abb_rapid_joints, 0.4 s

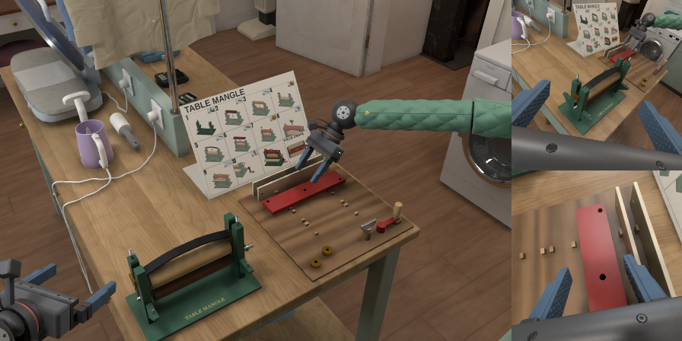R joints 93 52 -102 87 -52 59 -66, 874 -259 98, 3 64 -77, 100 -5 0, 65. L joints -45 83 62 119 -47 49 -41, 629 471 365, 53 -76 -37, -82 -58 0, 110. Torso joints 686. Base. Camera 1 536 1032, 64 -45 -62, -58 -81 -1
T_ROB_R: MoveAbsJ [92.8,51.8,-101.9,87.1,-51.7,58.5,-65.6], vmax, fine, tool0;
T_ROB_R: g_MoveTo 64.7;
T_ROB_L: MoveAbsJ [-45.3,82.7,62.2,118.9,-47.0,49.3,-40.9], vmax, fine, tool0;
T_ROB_L: g_MoveTo 110.0;
Set_torso [685.7];
Set_base [0.0,0.0,0.0];

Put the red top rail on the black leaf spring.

T_ROB_R: MoveAbsJ [90.3,51.4,-101.7,86.2,-52.2,57.2,-67.1], vmax, fine, tool0;
T_ROB_L: MoveAbsJ [-45.3,82.8,62.2,118.9,-47.1,49.3,-41.0], vmax, fine, tool0;
